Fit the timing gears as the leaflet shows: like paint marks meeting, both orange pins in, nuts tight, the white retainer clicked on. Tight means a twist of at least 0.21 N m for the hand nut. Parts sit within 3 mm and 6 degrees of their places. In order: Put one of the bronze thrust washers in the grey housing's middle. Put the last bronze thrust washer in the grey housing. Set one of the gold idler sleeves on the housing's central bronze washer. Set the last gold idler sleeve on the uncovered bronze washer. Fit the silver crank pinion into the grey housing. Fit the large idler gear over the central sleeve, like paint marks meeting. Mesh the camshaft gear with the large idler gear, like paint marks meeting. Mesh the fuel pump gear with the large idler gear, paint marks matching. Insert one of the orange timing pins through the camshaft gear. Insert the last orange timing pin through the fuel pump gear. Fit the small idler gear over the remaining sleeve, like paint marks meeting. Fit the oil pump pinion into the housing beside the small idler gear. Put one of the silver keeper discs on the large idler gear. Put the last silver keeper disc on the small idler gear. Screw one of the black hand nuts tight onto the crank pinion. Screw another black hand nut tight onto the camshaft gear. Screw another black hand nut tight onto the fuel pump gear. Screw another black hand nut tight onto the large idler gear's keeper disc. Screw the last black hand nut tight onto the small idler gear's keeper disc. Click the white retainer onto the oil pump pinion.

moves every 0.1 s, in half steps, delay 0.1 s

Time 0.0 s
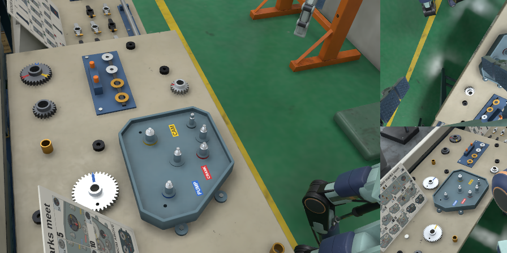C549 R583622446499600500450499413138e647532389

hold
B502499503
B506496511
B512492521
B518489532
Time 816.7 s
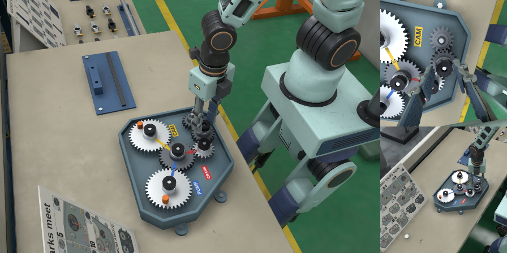C549 R523679410499600500572501570040e570535417

hold
hold
hold
R500500500500500500478
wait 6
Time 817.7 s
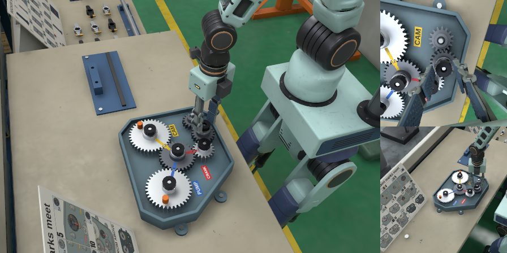C549 R524679410499600500572501570036e570535417

hold
hold
hold
hold
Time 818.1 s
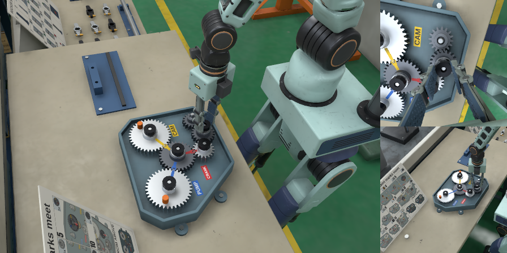C549 R524679410499600500572501570031e570535417

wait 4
R499500498500500500514
R499500498500500500509
hold
hold
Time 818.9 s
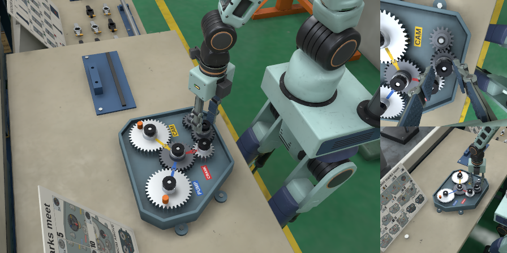C549 R523679410499600500572501570045e570535417

hold
hold
hold
hold
hold
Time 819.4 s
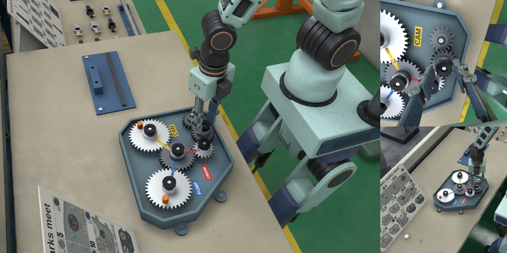C549 R524679410499600500572501570040e570535417

hold
hold
hold
R500500500500500500478
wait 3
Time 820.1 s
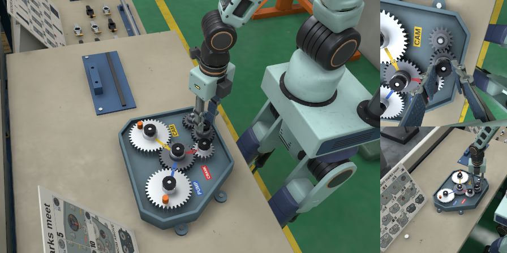C549 R524679410500600500572500570032e570535417

hold
hold
hold
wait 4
R500498500500500500514
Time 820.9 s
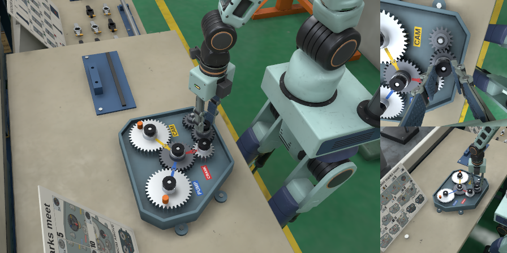C549 R524679410500600500572500570031e570535417

R500498500500500500509
R500500500
hold
hold
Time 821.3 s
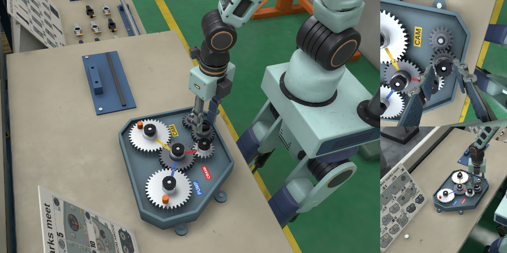C549 R524679410500600500572500570040e570535417

hold
hold
hold
R500500500500500500478
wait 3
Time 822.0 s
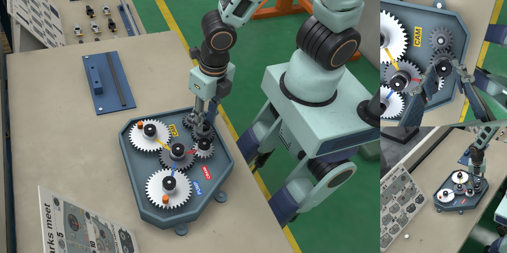C549 R524679410500600500572500570032e570535417

hold
hold
hold
hold
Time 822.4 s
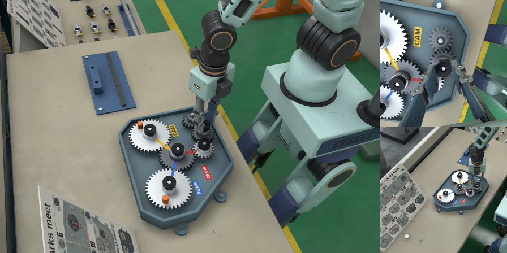C549 R524679410500600500572500570031e570535417

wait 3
R499500498500500500514
R499500498500500500509
R500500500
hold
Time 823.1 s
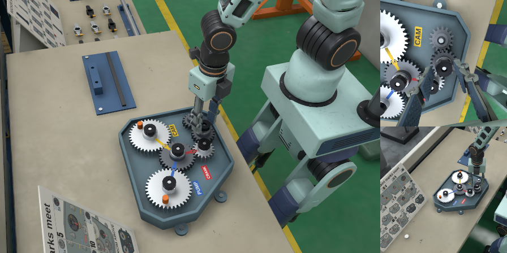C549 R523679410500600500572500570043e570535417

hold
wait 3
R500500500500500500478
hold
hold
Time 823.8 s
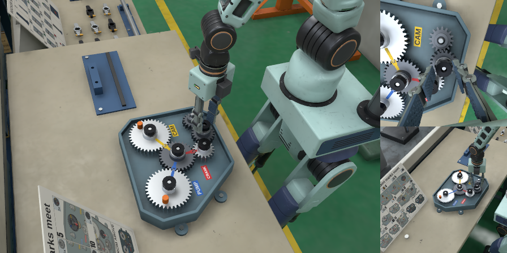C549 R524679410500600500572500570035e570535417

hold
hold
hold
hold
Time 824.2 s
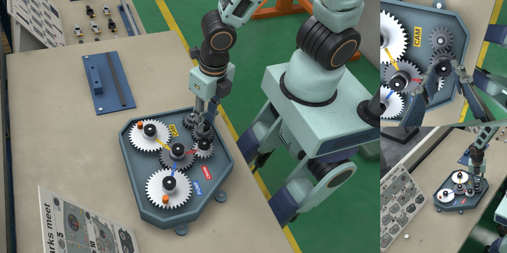C549 R524679410500600500572500570031e570535417

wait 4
R500500500500500500515
R500500500500500500509
hold
R500500500
hold
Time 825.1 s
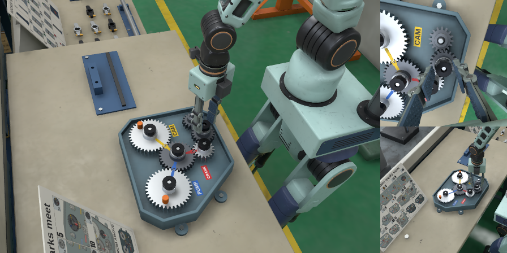C549 R524679410500600500572500570040e570535417

hold
hold
hold
R500500500500500500478
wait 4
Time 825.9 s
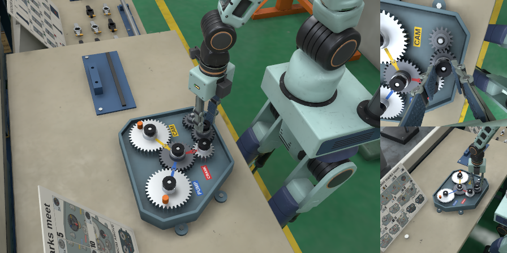C549 R524679410500600500572500570032e570535417

hold
hold
hold
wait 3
R500500500500500500515
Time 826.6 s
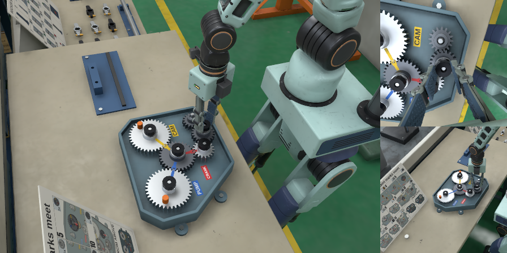C549 R524679410500600500572500570031e570535417

R500500500500500500509
hold
hold
hold
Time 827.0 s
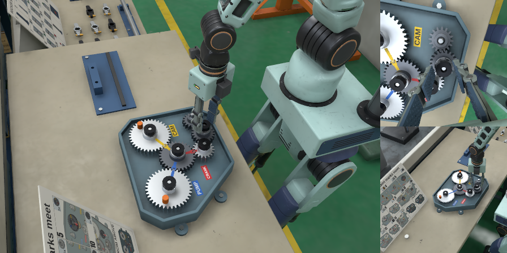C549 R524679410500600500572500570040e570535417

hold
hold
hold
R500500500500500500478
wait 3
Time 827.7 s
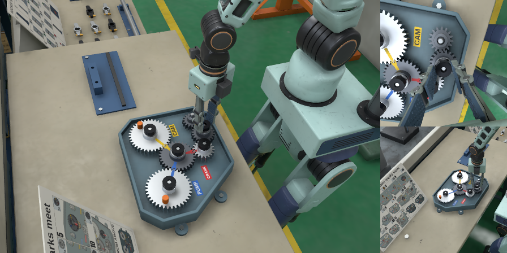C549 R524679410500600500572500570032e570535417

hold
hold
hold
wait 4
R500500500500500500515
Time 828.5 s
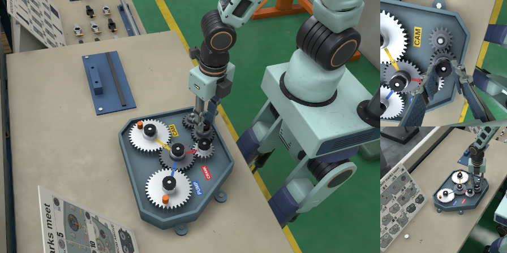C549 R524679410500600500572500570031e570535417

R500500500500500500509
hold
hold
hold
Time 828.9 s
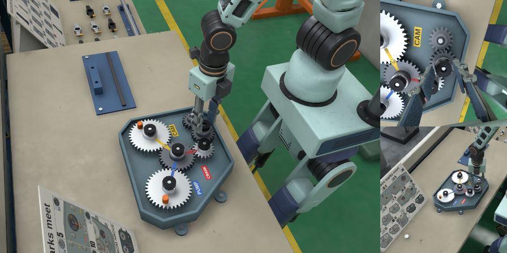C549 R524679410500600500572500570040e570535417

hold
hold
hold
R500500500500500500478
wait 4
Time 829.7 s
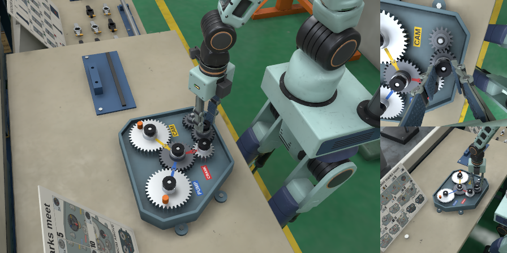C549 R524679410500600500572500570032e570535417

hold
hold
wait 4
R500500500500500500515
R500500500500500500509
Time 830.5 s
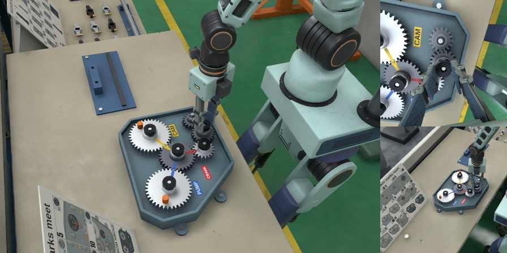C549 R524679410500600500572500570031e570535417

hold
hold
hold
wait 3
R499500498500500500478
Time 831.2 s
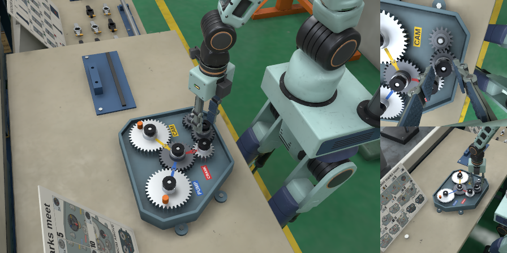C549 R524679410500600500572500570040e570535417

hold
R500500500
hold
hold
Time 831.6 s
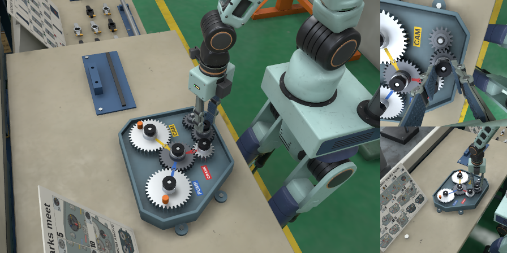C549 R524679410500600500572500570032e569535417

hold
hold
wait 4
R500500500498500501515
R500500500498500501509
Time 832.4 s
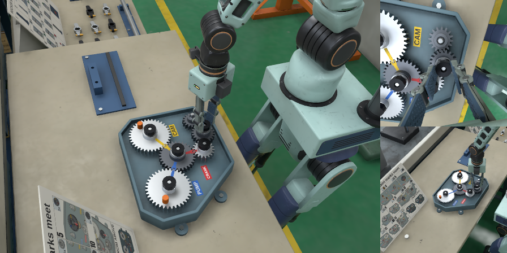C549 R524679410500600500572500570032e569535417

R500500500
hold
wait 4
R500500500500500500478
hold
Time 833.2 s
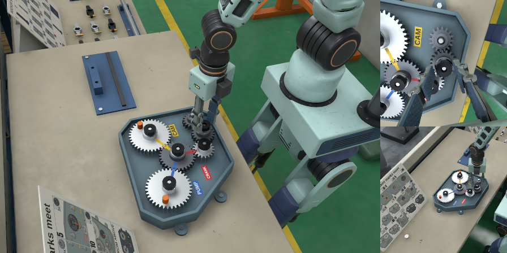C549 R524679410499600500572501570040e570535417

hold
hold
hold
hold
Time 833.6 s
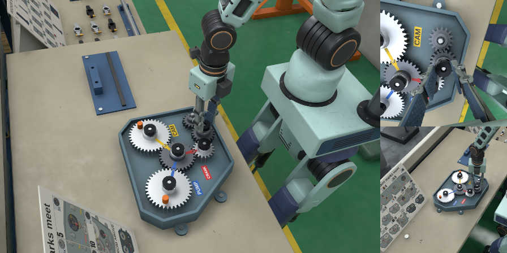C549 R524679410500600500572501570032e570535417

hold
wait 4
R499500498500500500515
R499500498500500500509
hold
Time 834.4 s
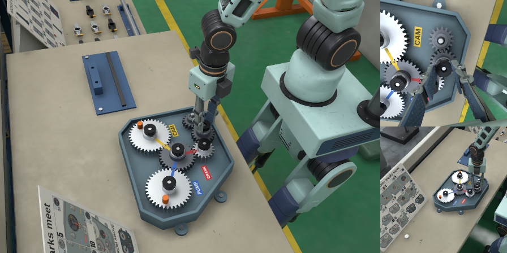C549 R523679410499600500572501569036e570535417

hold
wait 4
R501500502500500500478
hold
R500500500
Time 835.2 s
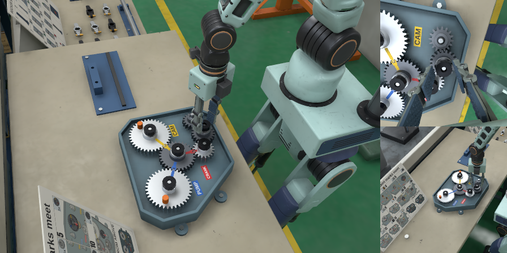C549 R524679410500600500572501570039e570535417

hold
hold
hold
hold
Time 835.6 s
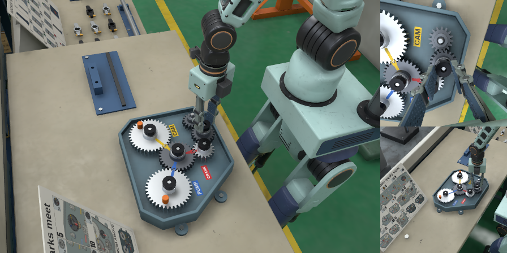C549 R524679410500600500572500570031e570535417

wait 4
R499500498500500500515
R499500498500500500509
hold
hold
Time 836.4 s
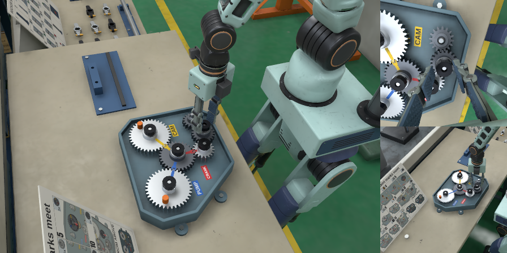C549 R523679410500600500572500569040e570535417

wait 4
R501500502500500500478
hold
R500500500
hold
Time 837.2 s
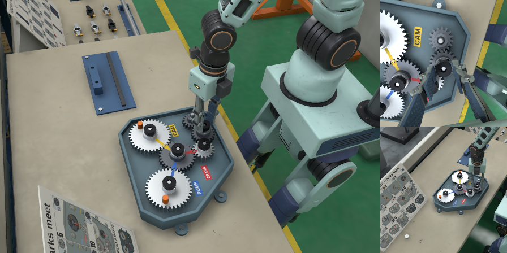C549 R524679410500600500572500569032e570535417

hold
hold
hold
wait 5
R499500498500500500515
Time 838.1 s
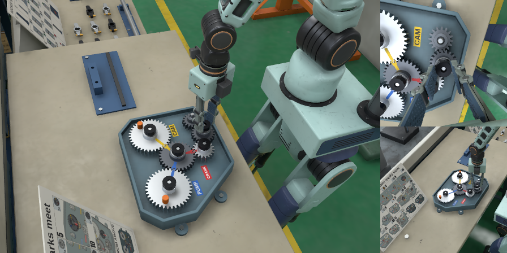C549 R524679410500600500572500569031e570535417

R499500498500500500509
R500500500
hold
hold
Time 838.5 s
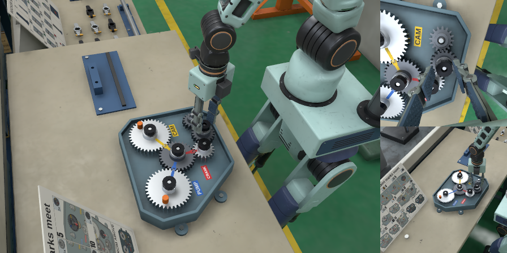C549 R524679410500600500572500570040e569535417

hold
hold
hold
R500500500500500500478
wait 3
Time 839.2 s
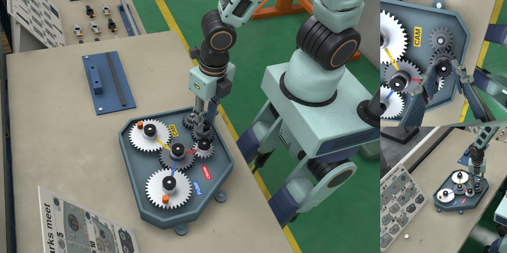C549 R524679410500600500572500569032e570535417

hold
hold
hold
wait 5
R499500498500500500515
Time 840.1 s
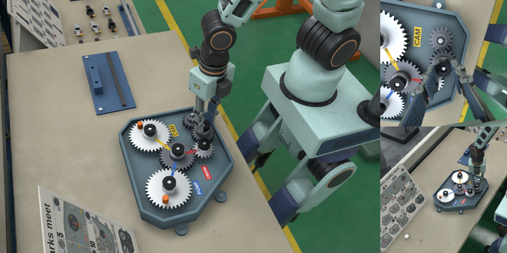C549 R524679410500600500572500569031e570535417

R499500498500500500509
R500500500
hold
hold
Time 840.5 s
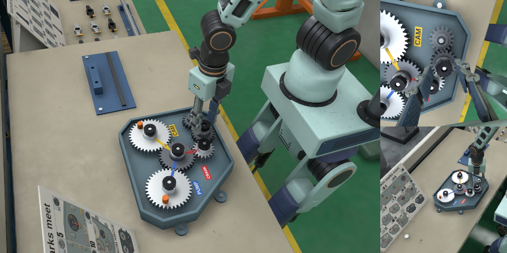C549 R523679410500600500572500569046e569535417

hold
hold
hold
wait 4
R500500500500500500478
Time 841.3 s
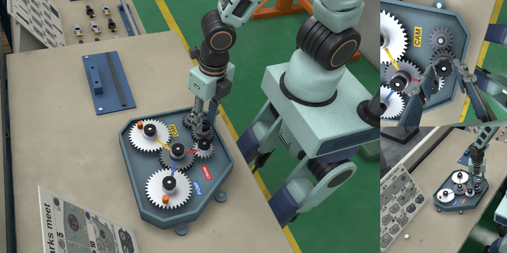C549 R524679410500600500572500569040e569535417

hold
hold
hold
hold
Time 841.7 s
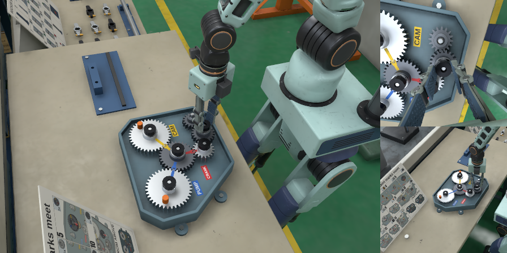C549 R524679410500600500572500569032e569535417

hold
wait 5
R499500498500500500515
R499500498500500500509
hold
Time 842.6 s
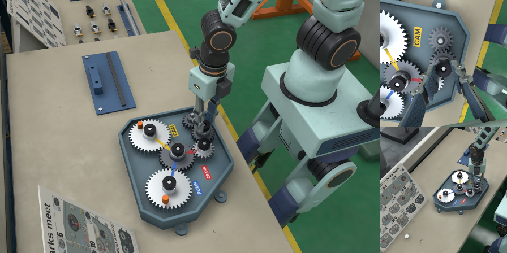C549 R524679410500600500572500569032e569535417

hold
hold
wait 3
R501500502500500500478
hold
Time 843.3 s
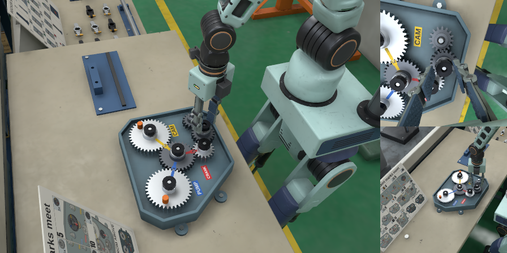C549 R523679410500600500572500569040e569535417

hold
hold
hold
hold
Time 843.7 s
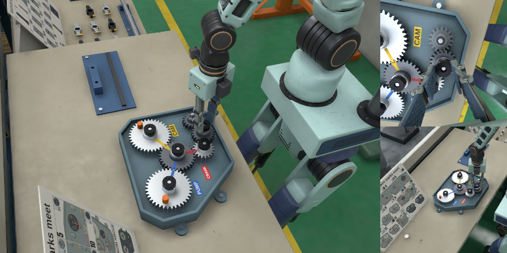C549 R524679410500600500572500569032e569535417

hold
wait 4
R499500498500500500515
R499500498500500500509
R500500500
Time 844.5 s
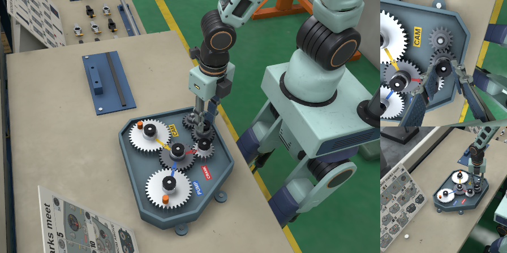C549 R524679410500600500572500569033e569535417

hold
hold
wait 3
R500500500500500500478
hold
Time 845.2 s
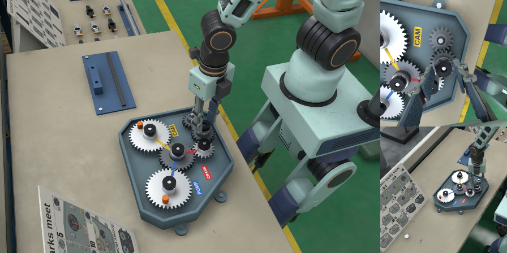C549 R524679410500600500572500569040e569535417

hold
hold
hold
hold
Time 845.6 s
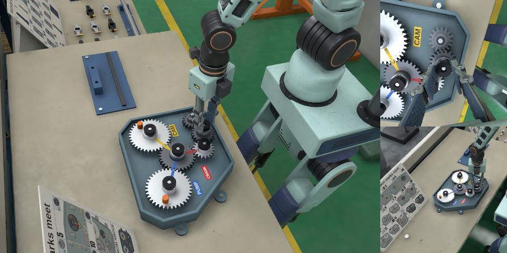C549 R524679410500600500572500569032e569535417

hold
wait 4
R500500500500500500514
R500500500500500500509
hold
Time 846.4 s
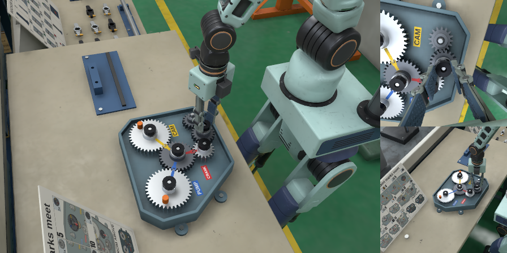C549 R524679410500600500572500569032e569535417

hold
hold
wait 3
R500500500500500500478
hold
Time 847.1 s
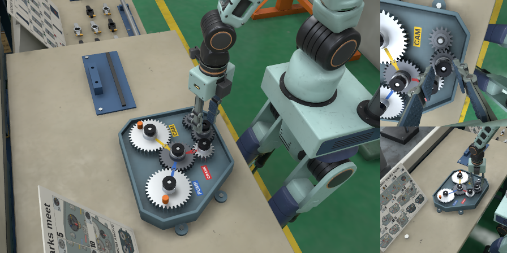C549 R524679410500600500572500569040e569535417

hold
hold
hold
hold
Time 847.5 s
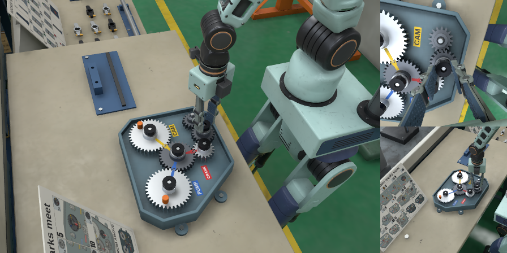C549 R524679410500600500572500569031e569535417

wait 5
R500500500500500500515
R500500500500500500509
hold
hold
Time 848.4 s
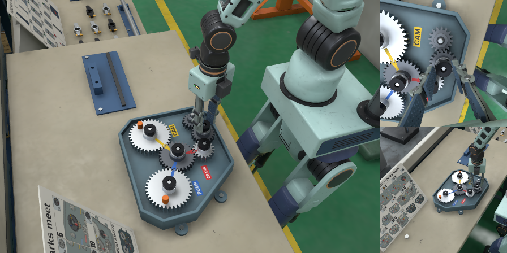C549 R524679410500600500572500569040e569535417

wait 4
R500500500500500500478
hold
hold
hold
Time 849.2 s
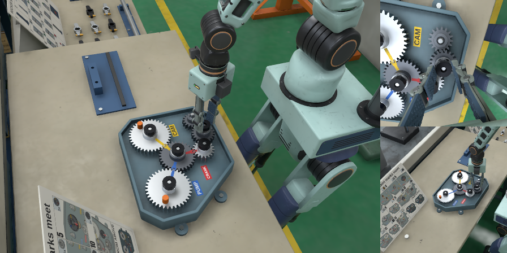C549 R524679410500600500572500569032e569535417

hold
hold
hold
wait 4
R500500500500500500515
